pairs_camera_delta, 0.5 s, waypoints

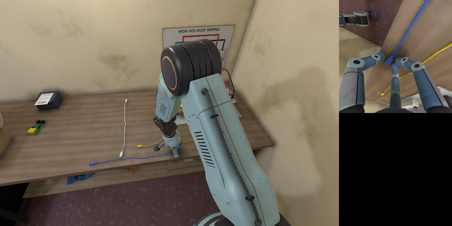R 33 192 831, 21 67 71, -14 -70 70, 19, tips 0 -36 147, 7 4 147, -8 4 147. Base. Head -33 45. Camera 742, 0 -70 -71

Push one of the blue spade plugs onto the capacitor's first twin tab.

position x=+0 y=+3 z=+4 rotation rx=+0.2 ry=-0.1 rz=+0.1 grip=-18 thumb thumb_x=+0 thumb_y=+5 thumb_z=+0 index index_x=-3 index_y=-1 index_z=+0 middle middle_x=+4 middle_y=-2 middle_z=-1 | base forward=+0 left=+0 turn_left=+0.0 | head pan=+0.1 tilt=+0.0
